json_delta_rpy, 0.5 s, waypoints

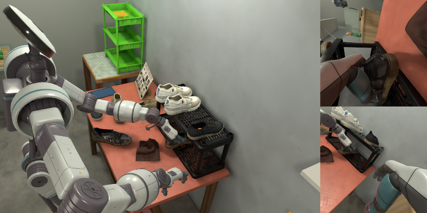R 518 -476 222, 17 5 -98, 95 25 18, 92, tips 21 2 153, 30 114 154, 6 114 154. L 813 -75 100, 76 4 -65, -5 100 0, 57, tips 22 -20 153, 30 -98 154, 6 -97 154. Base. Camera -20 -1189 1399, 40 69 -61, 88 -46 7

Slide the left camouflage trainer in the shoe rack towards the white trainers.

{"right": {"position": {"x": -1.2, "y": 0.8, "z": 0.7}, "rotation": {"roll": -0.1, "pitch": 0.0, "yaw": 0.0}, "thumb": {"thumb_x": 0.0, "thumb_y": 0.0, "thumb_z": 0.1}, "index": {"index_x": -0.1, "index_y": -0.4, "index_z": 0.0}, "middle": {"middle_x": 0.1, "middle_y": -0.4, "middle_z": -0.1}}, "left": {"position": {"x": -67.0, "y": 95.6, "z": 41.5}, "rotation": {"roll": 0.0, "pitch": -0.1, "yaw": 0.0}, "grip": 0.27, "thumb": {"thumb_x": 2.0, "thumb_y": -31.0, "thumb_z": -7.0}, "index": {"index_x": -1.0, "index_y": 24.0, "index_z": -4.0}, "middle": {"middle_x": 0.0, "middle_y": 14.0, "middle_z": -3.0}}, "base": {"forward": 0.1, "left": -0.4, "turn_left": 0.0}}
